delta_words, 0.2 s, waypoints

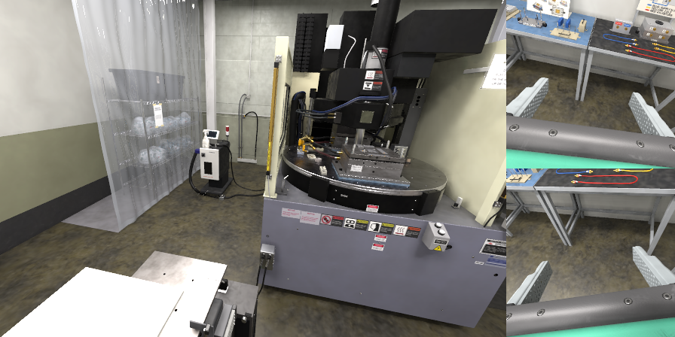R -1521 355 -216, 15 53 -83, -98 0 -18, 110. L -854 265 -255, -12 39 -91, -99 0 13, 110. Base. Camera 1544, 2 35 94, 100 -5 0

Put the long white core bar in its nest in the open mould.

R up 1 away 1 tipaway 0 L away 1 B503500501
